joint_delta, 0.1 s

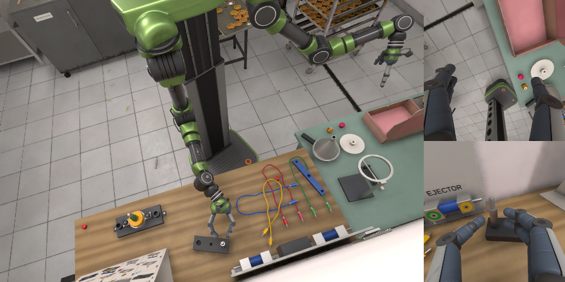R joints 20 -12 100 -119 29 -142, 570 -387 951, 76 -55 -35, -59 -81 1, 31, tips 0 -25 145, 12 24 146, -12 23 147. L joints 59 42 69 43 -113 91, 458 702 1069, 4 3 -100, 69 -73 0, 126, tips 0 75 145, 12 -74 147, -12 -74 147. Torso joints 716. Base. Camera 747 -428 2047, -45 22 -87, 58 81 -10

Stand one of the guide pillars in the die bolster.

R504524463531496468501t500499500i500500500m500500500 B500500500
